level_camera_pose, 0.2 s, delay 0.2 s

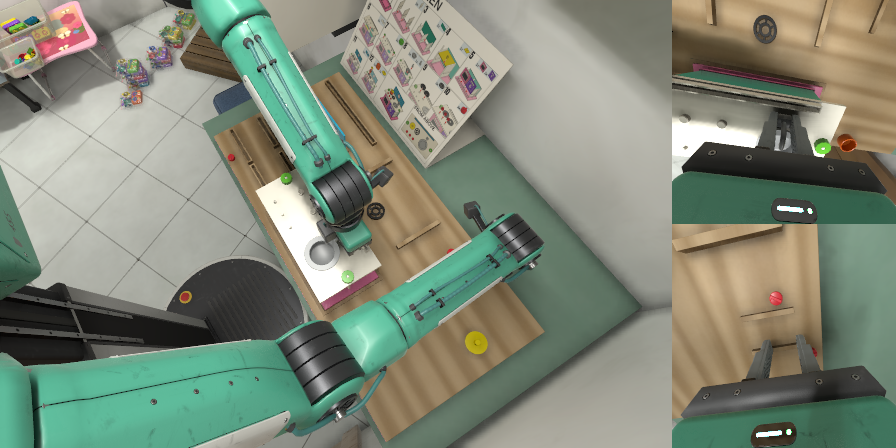R 251 766 175, 0 100 0, 86 0 52, 35. L -19 670 223, 0 100 0, 51 0 -86, 19. Base. Camera 1620, -5 93 35, 100 6 0
R563692294500600500586500552035 L495668306500600500551500414019 B500500500

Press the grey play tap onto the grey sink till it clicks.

L495668306500600500551500414030
